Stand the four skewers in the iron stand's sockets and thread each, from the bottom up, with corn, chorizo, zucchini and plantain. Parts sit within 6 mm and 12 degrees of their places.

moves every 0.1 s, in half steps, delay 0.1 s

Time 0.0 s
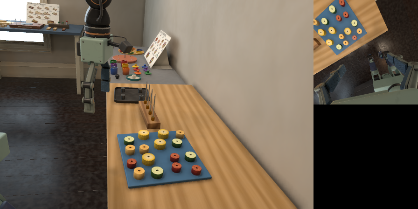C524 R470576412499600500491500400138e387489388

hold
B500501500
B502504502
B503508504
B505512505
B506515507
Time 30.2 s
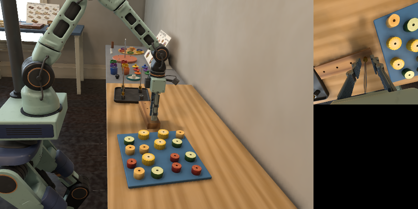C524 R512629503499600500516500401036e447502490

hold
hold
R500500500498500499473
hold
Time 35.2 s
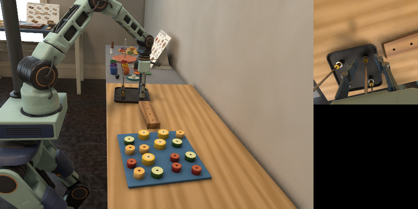C524 R495630572499600499516499401060e443514519

R500430500
R500410500
R501400498500500500500
R500396496
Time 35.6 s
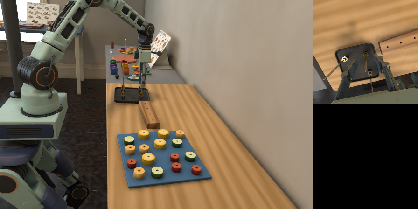C524 R495614572500600499516499401060e439509516

R502404479
R504420451
R507446426
R509476409
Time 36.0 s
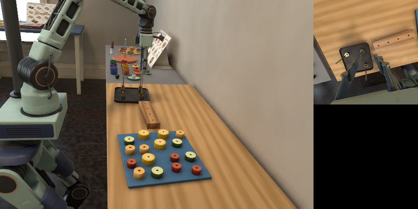C524 R496594565500600500516500401060e435503508

R509504400
R510520398
R509528400
R510534402
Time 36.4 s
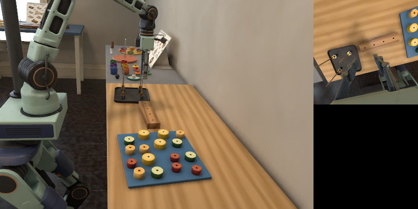C524 R497595543500600500516500401060e430496496

R508536402
R509536404
R509536404
R509538404
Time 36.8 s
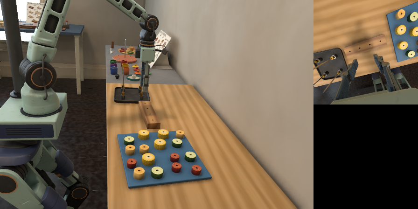C524 R499603522500600500516500401060e429494488

R507538403
R508538402
R509538404e510502489
R509540404
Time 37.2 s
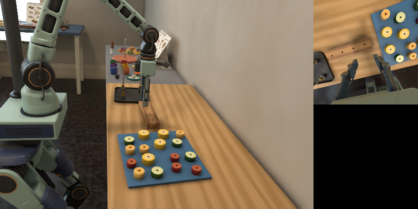C524 R501612500499600500516500401060e430493483

R508540406
R510542402
R507538417
R506532436
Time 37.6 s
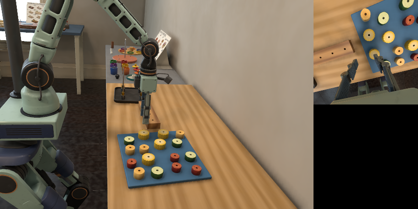C524 R503621479499600500516500401060e434495480

R502522459
R502510483
hold
R499500502
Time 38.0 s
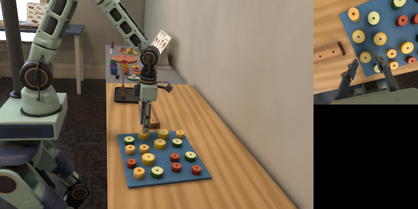C524 R503625472499600500516500401060e438496478

hold
R500512500
R500532500
R500544500
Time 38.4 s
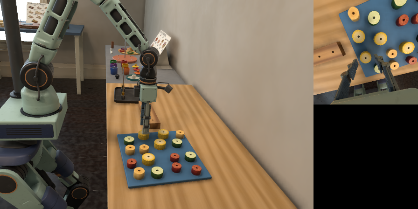C524 R503627472499600500516500401060e439496479

R502540501
R500526500
hold
R499502502
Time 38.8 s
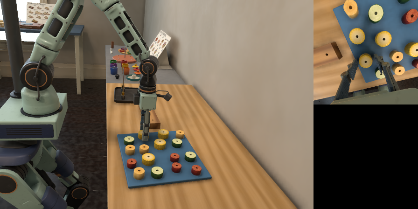C524 R503634472499600500516500401060e444499480

hold
R500500500
R500500500500500500479
hold
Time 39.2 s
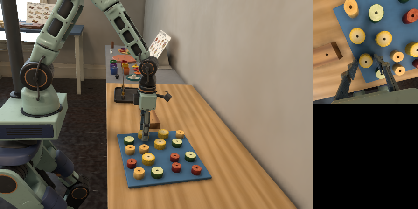C524 R503634472499600500516500401060e445499480

R500500500
hold
hold
hold
R500484500500500500491
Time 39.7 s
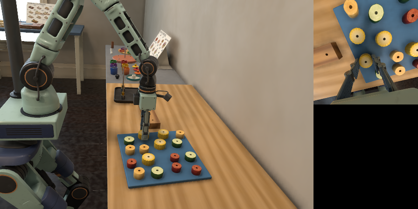C524 R503634472499600500516500401044e445499480

R500456500
R495434515
R486424542
R480432568
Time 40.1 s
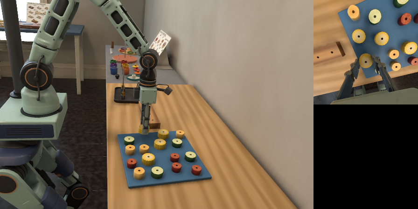C524 R503626474500600500516500401044e438496479

R476446586
R472458595
R471464597
R471464597
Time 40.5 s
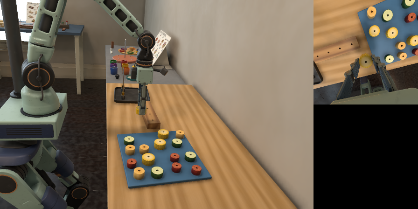C524 R498613491500600499516499401043e427492480

R471464597
R471464597
R471466597
R471466597
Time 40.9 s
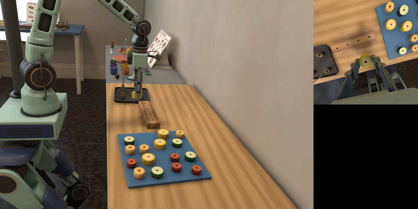C524 R491605513500600499516499401043e422491482

R470466599
R471468597
R471470597
R470472599
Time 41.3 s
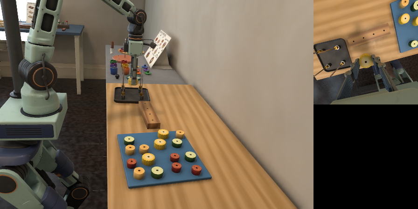C524 R485598534500600499516499401043e421492486

R469474601
R469482601
R468490602e508516553
R468498602
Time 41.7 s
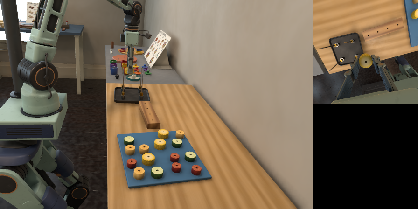C524 R478592556500600499516499401043e423494495

R470500603
R471500601
R468502602
R472510589
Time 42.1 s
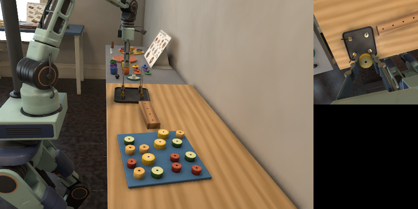C524 R471592579500600498516498401043e426500508

R480518568
R487516540
R494508517
hold
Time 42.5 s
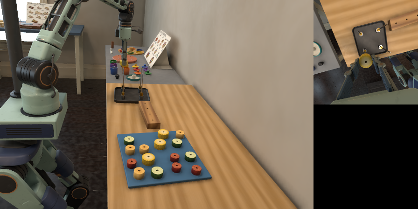C524 R467595594500600498516498401043e427506519

hold
hold
hold
R501514498
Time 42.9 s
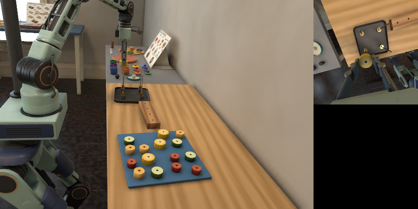C524 R467595595500600499516499401043e427506519

R503530499
R502542501
R500550500
R500564500
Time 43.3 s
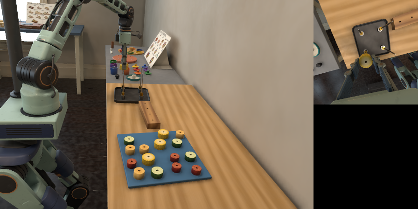C524 R467602595500600499516499401043e428507520

R500578500
R500586500
R500578500
R500556500
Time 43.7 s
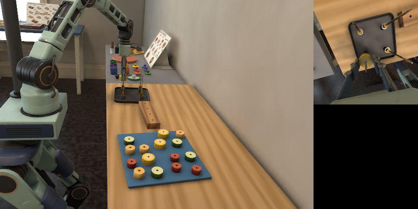C524 R467619594500600499516499401043e430511524

R500536500
R500516500
hold
hold
